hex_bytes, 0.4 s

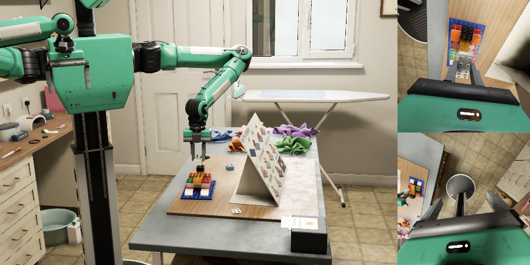R -443 257 1521, 0 100 0, -92 0 -39, 110. L -21 606 1774, 0 100 0, 99 0 -13, 31. Base. Camera 1604, -1 27 96, 100 3 0

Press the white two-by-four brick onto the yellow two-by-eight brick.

7FA7FF7FE8008008000008777E59EC800800800CF6800800800
